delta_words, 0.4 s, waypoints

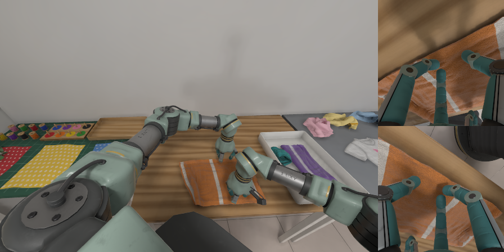R 193 616 281, -1 100 0, -100 -1 -8, 31, tips 0 -47 146, 10 6 147, -10 6 147. L 176 617 479, 0 100 0, 100 0 8, 31, tips 0 47 146, 10 -6 147, -10 -6 146. Base. Head 37 39. Camera 1440, 0 63 77, 100 0 0

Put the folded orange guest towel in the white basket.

R right 4 down 26 tipright 1 close 1t500500500i500500500m500500500 L right 4 down 26 away 1 tipaway 0 open 1t500501500i501499501m500500500 B500500500 E500500
